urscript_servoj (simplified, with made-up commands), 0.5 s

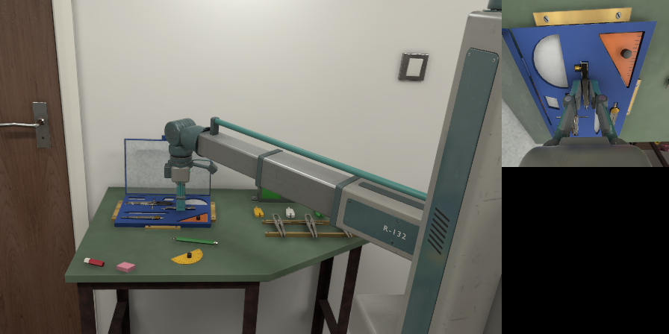R joints -44 92 193 193 0 -92 134, 660 584 29, 0 0 -100, -100 0 0, 15. Torso joints 535. Camera -549 519 630, 93 -11 -36, -9 -99 6
servoj([-0.7638, 1.6087, 0.193, 0.193, -0.0013, -1.6109, 2.3317])
rq_move(215)
set_torso([0.535])

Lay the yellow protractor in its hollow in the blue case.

servoj([-0.7700, 1.6386, 0.189, 0.189, -0.0014, -1.6406, 2.3379])
